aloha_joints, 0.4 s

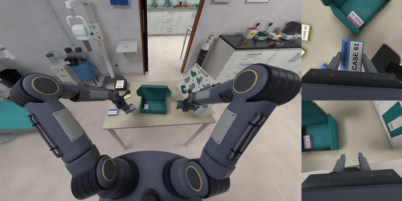R joints -8 31 -19 116 -3 13 -3, 481 -227 146, 34 11 -93, -5 -99 -14, 36. L joints 16 38 16 107 -28 27 -37, 494 174 128, 20 -27 -94, -81 -58 0, 57. Torso joints 584. Base. Head 0 52. Camera 49 1 791, 62 0 -78, 0 -100 0
[0.285, 0.671, 0.272, 1.861, -0.495, 0.468, -0.645, 0.52, -0.140, 0.541, -0.323, 2.018, -0.048, 0.225, -0.051, 0.33, 0.584, 0.000, 0.000, 0.000, -0.001, 0.900]

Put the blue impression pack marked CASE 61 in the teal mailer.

[-0.322, 0.819, -0.104, 1.762, -0.459, 0.341, 0.080, 0.49, -0.139, 0.540, -0.322, 2.019, -0.048, 0.225, -0.052, 0.33, 0.584, 0.000, 0.000, 0.000, 0.000, 0.900]
